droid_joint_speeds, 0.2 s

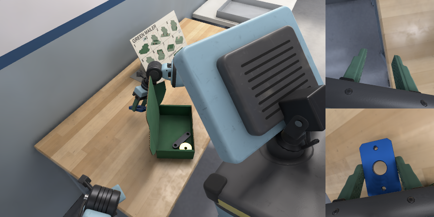R joints 106 18 -80 57 90 -68 39, 681 -78 83, 18 39 -90, -1 -92 -39, 54. L joints 126 74 -106 132 73 -70 48, 437 307 110, 34 -7 -94, -22 -98 0, 44. Torso joints 413. Base. Camera 150 348 834, 44 -49 -75, -75 -66 0

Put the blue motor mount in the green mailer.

[0.00, 0.08, 0.01, 0.07, 0.00, 0.00, -0.01, 0.60, 0.10, -0.71, -0.06, 0.45, -0.28, -0.35, 1.60, 0.60, -0.011, 0.000, 0.000, 0.00]
